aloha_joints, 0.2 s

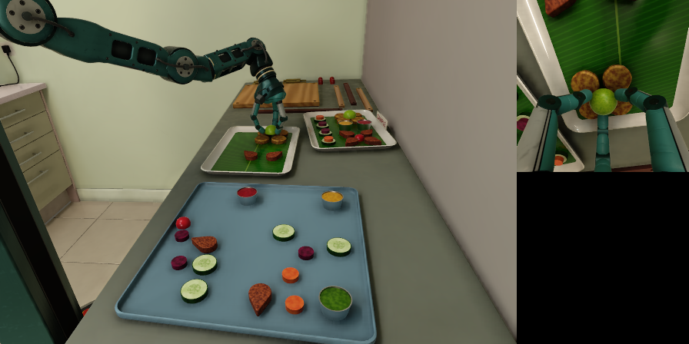R joints -23 60 37 -40 -96 -94, 638 155 42, 0 0 -100, -37 93 0, 40, tips 0 -27 152, 25 14 152, -24 14 153. Torso joints 585. Base. Camera 287 -838 427, 25 85 -46, 95 -32 -6
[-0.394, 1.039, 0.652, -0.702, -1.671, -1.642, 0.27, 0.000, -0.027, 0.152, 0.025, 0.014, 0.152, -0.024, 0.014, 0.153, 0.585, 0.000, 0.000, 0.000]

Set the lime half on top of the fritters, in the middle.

[-0.393, 1.036, 0.636, -0.701, -1.655, -1.629, 0.17, 0.000, -0.023, 0.151, 0.018, 0.010, 0.150, -0.017, 0.010, 0.150, 0.585, 0.000, 0.000, 0.000]
